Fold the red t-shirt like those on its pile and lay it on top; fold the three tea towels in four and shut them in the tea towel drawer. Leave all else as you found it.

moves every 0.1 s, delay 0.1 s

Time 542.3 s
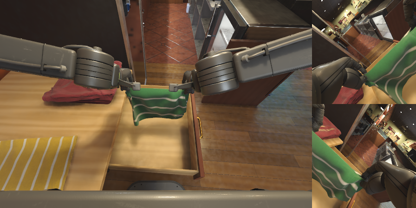C555 R525593324500600503501497600000t513541601i519552606m504551606r489543602l477544592e594521290 L474593327500600503489503401000t513455599i519449606m502452605r490457602l477455592e398529292 E500554

R500529485e491511513 L500528486
R500530486499501500500e491515515 L500530487499501500500
R500531488e491517516 L500531487
R499532489 L500531488499500500500
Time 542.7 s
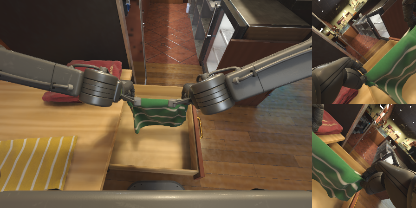C555 R525602319500600503503497600000t513541601i519552606m504551606r489543602l477544592e591523294 L474602323500600503487503401000t513455599i519449606m502452605r490457602l477455592e399534294 E500554

R499532490499500500500 L499531488499500500500
R499532490 L499532489e505519509
R500531490499500500500 L499531491499500500500
R500530491499500500500 L499531492
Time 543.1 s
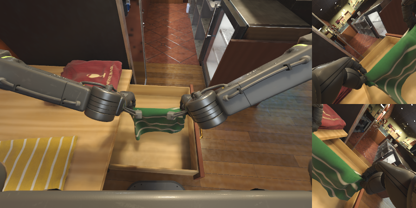C555 R525612316500600502503498600000t513541601i519552606m504551606r489543602l477544592e588530299 L474612319500600502487502401000t513455599i519449606m502452605r490457602l477455592e400540297 E500554

R500529493 L500529494499500500500
R500528495499500500500e492521510 L500529496499500500500
R500527500e493519509 L500527500
R501527504e494519507 L500527504
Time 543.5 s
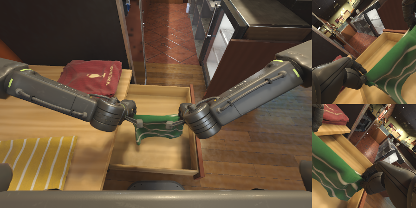C555 R525622314500600500503500600000t513541601i519552606m504551606r489543602l477544592e586537303 L474622318500600500487500401000t513455599i519449606m502452605r490457602l477455592e402547300 E500554

R501525509 L501525509
R501524513e502522503 L501524512e507514506
R502521515e503519502 L501521515e507510505
R502519517 L501519517
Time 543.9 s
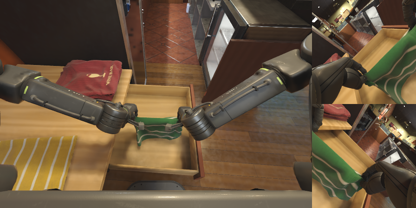C555 R525630316500600500503500600000t513541601i519552606m504551606r489543602l477544592e585543305 L474630320500600500487500401000t513455599i519449606m502452605r490457602l477455592e404552301 E500554

R502517519 L502516520
R502515521 L501514521
R502512523 L502512524
R502511525 L502511525
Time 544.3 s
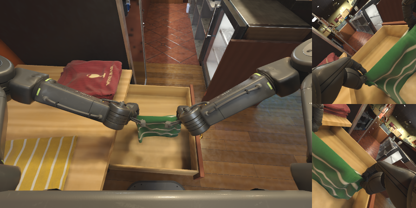C555 R525637322500600500503500600000t513541601i519552606m504551606r489543602l477544592e585548306 L475637326500600500487500401000t513455599i519449606m502452605r490457602l477455592e406555303 E500554

R502510526e506515498 L502511526e508503506
R502510527e508519497 L502510527e510503504
R502511527 L502510527
R503511526 L502510526
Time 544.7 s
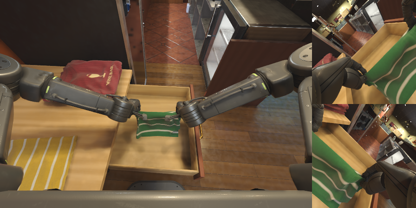C555 R526640331500600500503500600000t513541601i519552606m504551606r489543602l477544592e586552305 L475640335500600500487500401000t513455599i519449606m502452605r490457602l477455592e408556304 E500554

R503512525501500500500e505522497 L502512525501500500500e506505504
R502512525502500500500e506525496 L501513525502500500500e505518502
R502513525e505527496 L502514525
R503514525503500500500 L501514525502500500500
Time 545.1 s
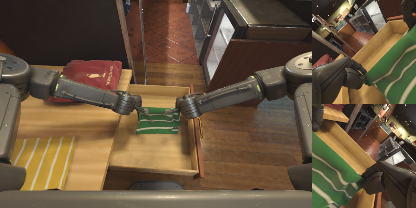C555 R526644339500600500503500600000t513541601i519552606m504551606r489543602l477544592e588558304 L476644343500600500487500401000t513455599i519449606m502452605r490457602l477455592e411559305 E500554

R503514524 L502514524502500499500
R502514524 L501514524503500499500
R502514524502500500500 L502514524
R501515523502500500500 L501514523
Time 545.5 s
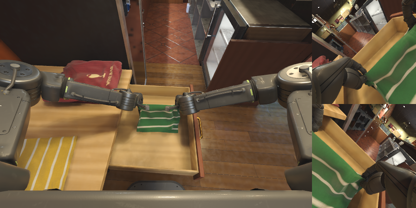C555 R527649348500600502503498600000t513541601i519552606m504551606r489543602l477544592e587564304 L476649351500600502487502401000t513455599i519449606m502452605r490457602l477455592e413564306 E500554

R502514523503500500500 L502514523502500500500
R502514523e489509504 L501514523502500500500
R502514522502500500500e487508505 L502514522503500500500
R502514522502501500500 L501514522
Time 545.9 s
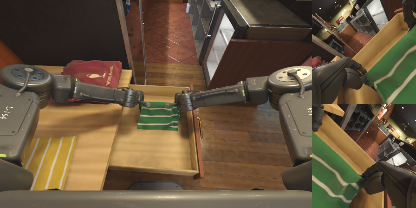C555 R528654355500600504503496600000t513541601i519552606m504551606r489543602l477544592e584568305 L477654359500600504487504401000t513455599i519449606m502452605r490457602l477455592e417568307 E500554

R502514521502501500500 L501514521e517511504
R501513520502500500500 L501513520502500499500e517510504
R501512519502500500500 L501513519
R501511518502500500500 L501512518502500500500
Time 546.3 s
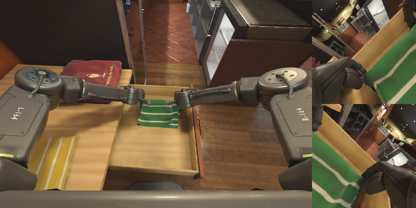C555 R528658362500600506503494600000t513541601i519552606m504551606r489543602l477544592e580570306 L477658366501600505487506401000t513455599i519449606m502452605r490457602l477455592e422571308 E500554

R501511516502500500500 L501510516502500500500
R501510515502500500500 L501510515502500500500
R501510513 L501509513
R501509512 L501508512502500500500
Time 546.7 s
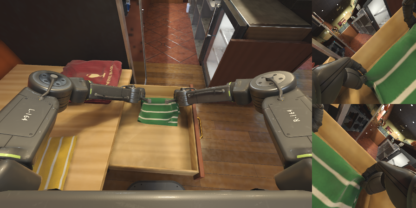C555 R528662368500600507503493600000t513541601i519552606m504551606r489543602l477544592e577573307 L478662372501600507487507401000t513455599i519449606m502452605r490457602l477455592e426574309 E500554

R501508511502500500500 L501508511
R501507510 L501507510
R501506509 L500506509
R501505508 L501506507501500500500
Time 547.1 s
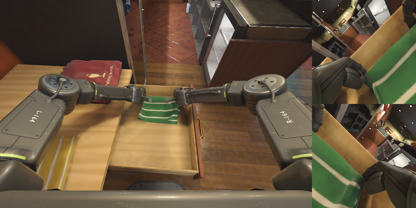C555 R529665372500600509503491600000t513541601i519552606m504551606r489543602l477544592e574576307 L478665376501600508487508401000t513455599i519449606m502452605r490457602l477455592e430577309 E500554

R501504507 L500505506
R501504505 L500504506
R501503504501500500500 L500503504501500499500
R500502503 L500502503
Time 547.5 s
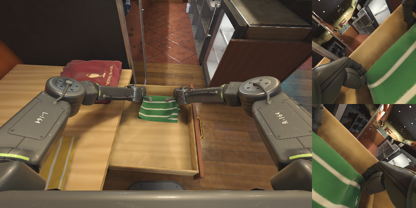C555 R529667375500600509503491600000t513541601i519552606m504551606r489543602l477544592e572578307 L478667379501600509487509401000t513455599i519449606m502452605r490457602l477455592e433580309 E500554

L500501501501500500500
R500500500
hold
hold
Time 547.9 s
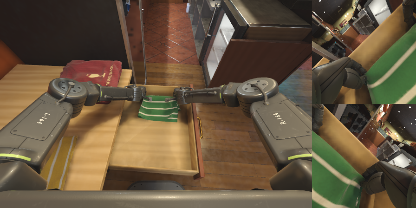C555 R529668376500600510503490599000t513541601i519552606m504551606r489543602l477544592e571579307 L478668380501600510487510401000t513455599i519449606m502452605r490457602l477455592e434581309 E500554

R500500500500501500500 L499500499
L499500500
R500500500
hold
hold
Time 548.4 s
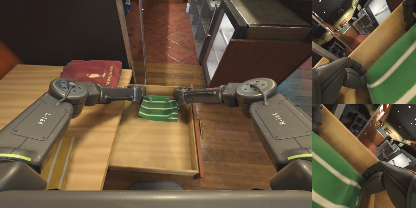C555 R529668376500600510504490599000t513541601i519552606m504551606r489543602l477544592e571579307 L478668380501600510487510401000t513455599i519449606m502452605r490457602l477455592e434581309 E500554

hold
R500498498 L500498498
R500496498 L500496498
R501493497e500494502 L500493497
R501489496 L500489495
R501485494 L500485494
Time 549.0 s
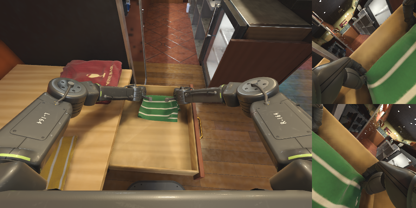C555 R529667376500600510504490599000t513541601i519552606m504551606r489543602l477544592e571579307 L478667380501600510487510401000t513455599i519449606m502452605r490457602l477455592e433580309 E500554

R500481493 L500481493
R501477492 L501476493e490481503
R501473492 L500473492e488479503
R501469491 L501469491e488476503
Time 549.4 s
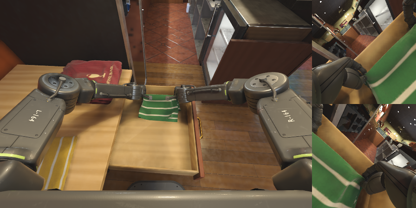C555 R529661374500600510504490599000t513541601i519552606m504551606r489543602l477544592e574575307 L479661378501599510487510401000t513455599i519449606m502452605r490457602l477455592e430576309 E500554

R501465492 L500465491e488474503
R501461493501500499500 L500461493
R501458495e512471499 L500458495501501500500
R501456497502500500500e512472498 L500456497502501499500
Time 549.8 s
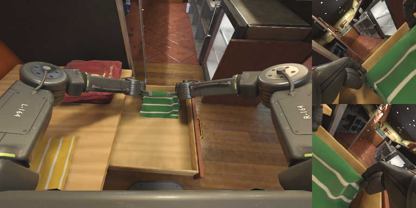C555 R530650372501599510504490599000t513541601i519552606m504551606r489543602l477544592e579567307 L479650376501599510487510401000t513455599i519449606m502452605r490457602l477455592e425568310 E500554

R500455498503500500500e510471498 L500455498503500499500
R500455499504500500500 L500455499503500499500
R500455500504500500500 L500455500504500500500
R500455501504500500500 L500455501504500500500
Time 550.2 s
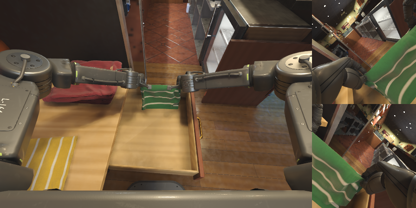C555 R530637372501599514503486599000t513541601i519552606m504551606r489543602l477544592e583559306 L479637376502599513487514402000t513455599i519449606m502452605r490457602l477455592e421560309 E500554

R500457501504500500500 L500456502504500500500e494474497
R500458502504500500500e505477496 L500459502504500499500
R500460503504500499500 L500461503504500499500
R500462505505500499500 L500463505505500499500
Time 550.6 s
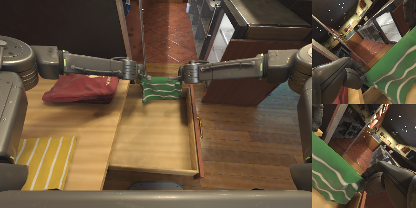C555 R530622373501598518504482598000t513541601i519552606m504551606r489543602l477544592e586551305 L479622377502598518487518403000t513455599i519449606m502452605r490457602l477455592e418551308 E500554

R500464508506500500500 L500464508506500499500
R501465514507500500500 L501465514507500499500
R502467519508500500500 L501466519508500499500
R502470524509500500500e495490501 L502470524509500499500
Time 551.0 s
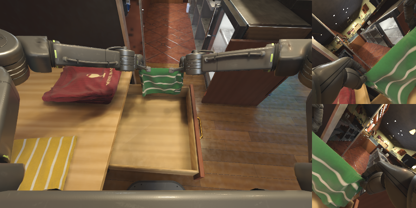C555 R530611376501597524503476597000t513541601i519552606m504551606r489543602l477544592e588545304 L479611380504597524487524404000t513455599i519449606m502452605r490457602l477455592e416546307 E500554

R502475527509500500500e492493503 L502476527509500499500
R502484529509500499500e490500505 L502484529509500499500
R502492530509500499500e488506507 L502492530508500499500
R503500532508500499500 L502501531508500499500
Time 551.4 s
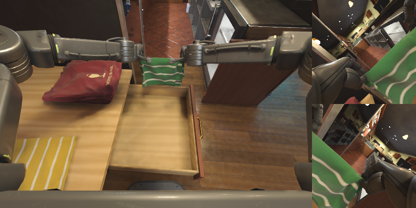C555 R531604386501594533503466594000t513541601i519552606m504551606r489543602l477544592e586543304 L480604389504594533488533407000t513455599i519449606m502452605r490457602l477455592e418545308 E500554

R503507534508500500500 L502508533508500499500e521518509
R503513534508500500500 L502513534509500499500
R503517533509500500500 L502518533509500499500
R502521528508500500500 L502521529508500499500
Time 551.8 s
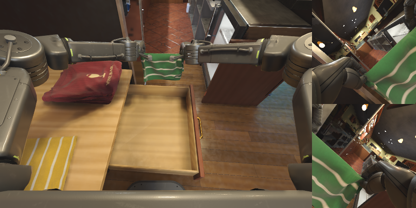C555 R532606397502591541503459591000t513541601i519552606m504551606r489543602l477544592e582547307 L481606401505591541488541410000t513455599i519449606m502452605r490457602l477455592e424549310 E500554

R502523523507500500500 L501523523507500499500
R501526517505500500500 L501526517505500499500
R501528513 L501529513
R501530510e482525505 L501531509
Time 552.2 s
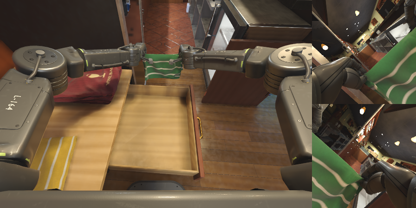C555 R532614405502588547503453588000t513541601i519552606m504551606r489543602l477544592e577556309 L481614409506588547488547413000t513455599i519449606m502452605r490457602l477455592e430559312 E500554

R501531507e483525504 L500531507
R500529505e484521502 L500529504
R500527502 L499527503
R500522501 L500522501
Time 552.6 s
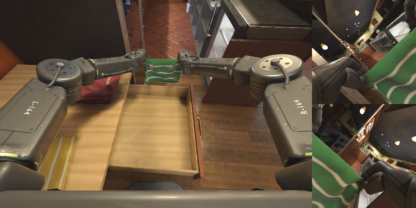C555 R532623408502588548503452588000t513541601i519552606m504551606r489543602l477544592e572563310 L482624411506588547488548413000t513455599i519449606m502452605r490457602l477455592e436567312 E500554

R500518500 L500518500
R500513499 L500513498
R500508499 L499509498
R500505499
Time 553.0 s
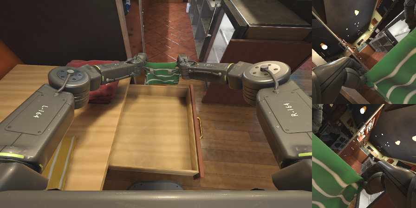C555 R532629408502588548503452588000t513541601i519552606m504551606r489543602l477544592e570568310 L482630412506588548488548413000t513455599i519449606m502452605r490457602l477455592e439573311 E500554

hold
hold
hold
hold
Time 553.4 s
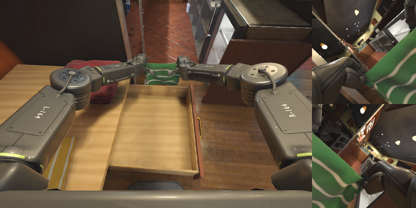C555 R532631408502588548503452588000t513541601i519552606m504551606r489543602l477544592e569569310 L482631412506588548488548413000t513455599i519449606m502452605r490457602l477455592e440574311 E500554

hold
R500498498
hold
R500498498 L499498498
hold
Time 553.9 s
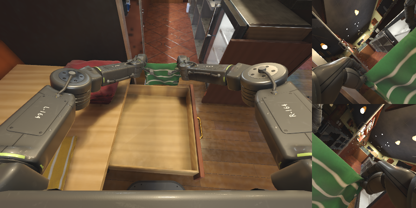C555 R532630408502588548503452588000t513541601i519552606m504551606r489543602l477544592e569569310 L482631412506588548488548413000t513455599i519449606m502452605r490457602l477455592e440574311 E500554

hold
hold
hold
L500499498
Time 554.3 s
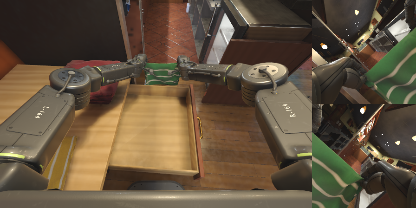C555 R532630408502588548503452588000t513541601i519552606m504551606r489543602l477544592e569569310 L481630412506588548488548413000t513455599i519449606m502452605r490457602l477455592e440574311 E500554

hold
R500499498
R500500497 L500500497
R499502496 L499502496
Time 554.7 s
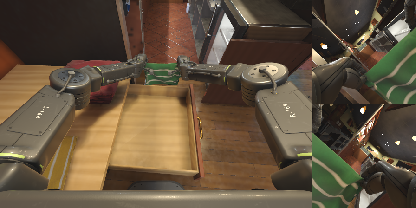C555 R532630408502588548503452588000t513541601i519552606m504551606r489543602l477544592e569569310 L481630412506588548488548413000t513455599i519449606m502452605r490457602l477455592e440574311 E500554

R499504495 L499503494499500500500
R499506493499500500500 L498506492e500499500
R499507491498500500500 L498508490498500500500e498499500
R499509488 L497510488498500500500
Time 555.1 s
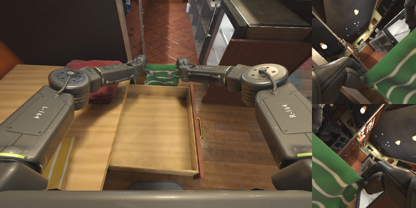C555 R532632407502588547503453588000t513541601i519552606m504551606r489543602l477544592e570570310 L481632411506588547488547413000t513455599i519449606m502452605r490457602l477455592e439574311 E500554

R498512486497500500500 L498511486497500500500
R498514484497500500500 L498513483497500501500
R497515481496500500500 L497514481496500501500
R497515479496500500500e503502499 L497515478496500501500
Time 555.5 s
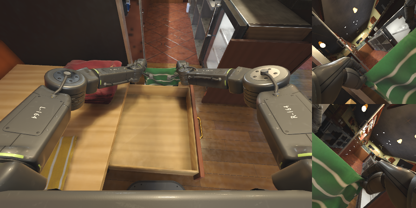C555 R532636403502589545503455589000t513541601i519552606m504551606r489543602l477544592e571570309 L481636406506589544488545411000t513455599i519449606m502452605r490457602l477455592e436574311 E500554

R497515477495500500500 L497515476495500500500
R498514476495500500500 L497514475495500500500
R497513474495500500500 L497513474495500500500
R497511473495500500500 L497511473495500501500
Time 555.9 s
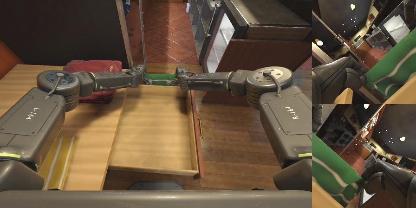C555 R531641396502592540503460592000t513541601i519552606m504551606r489543602l477544592e573571309 L480641399506592540488540409000t513455599i519449606m502452605r490457602l477455592e432574310 E500554

R498509472495500500500 L497509472495500501500
R498507472495500500500e509498497 L497507471495500501500e487496498
R498507471495500500500e509497497 L498507471495501501500e487495497
R498507471495500500500e508497497 L498507471495501501500e487496497
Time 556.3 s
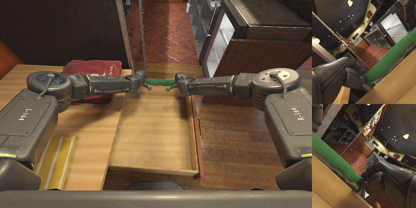C555 R530644387501594535503465594000t513541601i519552606m504551606r489543602l477544592e577571307 L479644390505594535488535407000t513455599i519449606m502452605r490457602l477455592e426574309 E500554

R498508470495500500500e508499497 L498507470495500500500i497526487e488498497
R498509470496500500500e508501497 L498508470496500500500e488499496
R499510470496500500500 L498510470496500500500
R498512471 L498512470
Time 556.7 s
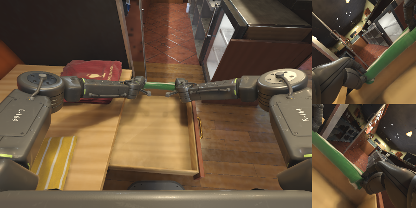C555 R529647378501595531503469595000t513541601i519552606m504551606r489543602l477544592e580570306 L478647381504595530488531406000t513455599i519448606m502452605r490457602l477455592e422573308 E500554

R498513471497500501500 L498513470497500501500
R498514471497501500500 L497515471497500501500
R498515471497500500500e504508496 L498516471497500501500
R498517471497500500500e502508497 L497516471497500500500
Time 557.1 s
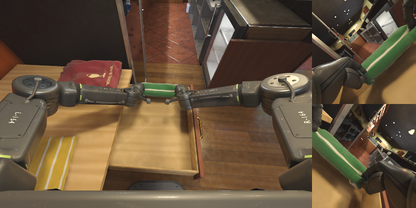C555 R529652368501596528503472596000t513541601i519552606m504551606r489543602l477544592e583573305 L478652372504596527487528405000t513455599i519448606m502452605r490457602l477455592e418575306 E500554

R498517471e501509497 L498516471497500500500
R498517471498500500500 L498517470
R498516471497500500500 L498516471498500500500e495508495
R498516471 L498516471497500501500
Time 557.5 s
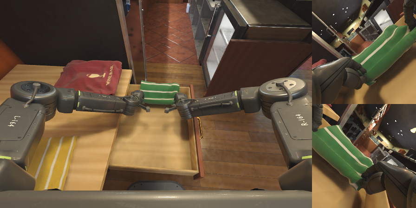C555 R528657359501597525503475597000t513541601i519552606m504551606r489543602l477544592e584575304 L477657363504597525487525404000t513455599i519448606m502452605r490457602l477455592e415578304 E500554

R498515472497500500500 L498515473
R498514474 L498514475497500500500
R499513477498500500500 L498513476
R499512480498500500500e499507498 L498511479498500500500
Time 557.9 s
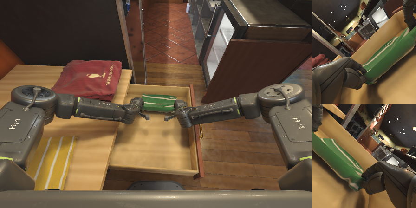C555 R527662351501597523503477597000t513541601i519552606m504551606r489543602l477544592e585579302 L476662355503598522487522403000t513455599i519448606m502452605r490457602l477455592e414581302 E500554

R499510482 L498510482
R499508485498500500500 L499508485
R499506488 L499507488499501500500
R499504491 L500505490
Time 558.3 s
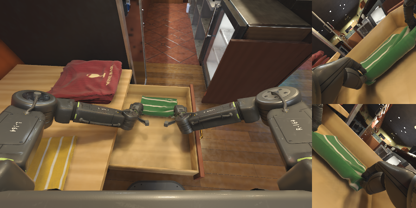C555 R527666346501598521503479598000t513541601i519552606m504551606r489543602l477544592e585581301 L476665349503598521487521403000t513455599i519448606m502452605r490457602l477455592e412583301 E500554

R499503493 L499503493499500500500
hold
hold
L500500499
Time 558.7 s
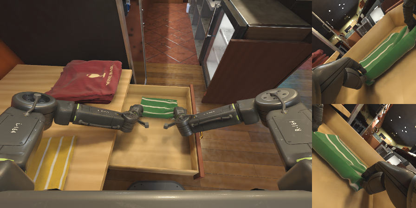C555 R527667344501598520503480598000t513541601i519552606m504551606r489543602l477544592e585582301 L476666347503598520487520403000t513455599i519448606m502452605r490457602l477455592e412584300 E500554

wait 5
R501500500 L500500500
hold
hold
hold
R500502498 L500502498e504500502
R500504496500501501500 L500505497500500501500
R500506496 L500507497
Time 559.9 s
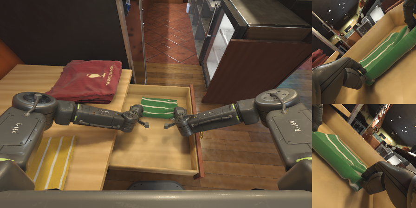C555 R527667344501598520503480598000t513541601i519552606m504551606r489543602l477544592e585582301 L476667347503598520487520403000t513455599i519448606m502452605r490457602l477455592e412585300 E500554

R500506496t506530478m500486493 L500507497t506475481i497526488
R500505498500500500500t504522486i498478491m500489495r500502500l499502500 Lt504483489i497521491m502508496r500498500l500498500
Rt501504498i498489496m500494498r500505500l499505500 Lt501501500i498510497m501503499r500495500l500495500
Rt501490503i500496499m500498499r500506500l500505500 Lt499515505i497503499m501499500r500493500l500495500
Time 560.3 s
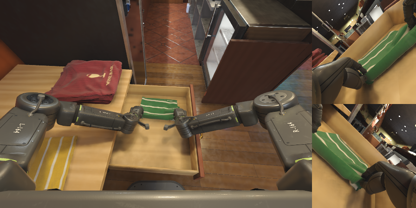C555 R527669343500598520504480598000t512541601i517552606m503551606r489544602l477545592e584584300 L476669347502598520487520403000t514455599i521449606m502452605r490457602l477455592e413586300 E500554

Rt501488504i502497499m501499500r500505500l500505500 Lt498517505i495501499m500498500l500495500
Rt501488503i501497499m501499499 Lt499519505i497502499m501496501
Rt501490502i500499499m500501500r500503500l500504500 Lt499514503i498500500m500496501r500498500l500497500
R500499499t501491500i500501499m500504499r500503500l500504500 Lt500506500i500497500m500496500r500497500l500496500
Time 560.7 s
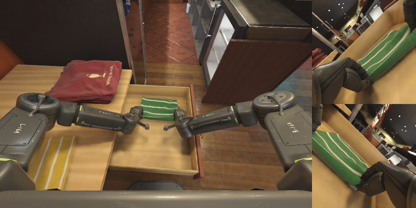C555 R527670343500598520504480598008t512530604i518550606m504549605r489550602l477551592e584584300 L476669347502598520487520403007t513470604i518450605m503451605r490450602l477449592e413586300 E500554

Rt500497500m500504500 Lt500501500
Rt500501500i499502500m500504500 Lt500498499
R500499499t499500499i499505500m500504500r500504500l500503500 L500500499t500501500i500497500m500497500r500497500l500497500
Rl500503500 Lt500502500i500497500r500497500l500497500
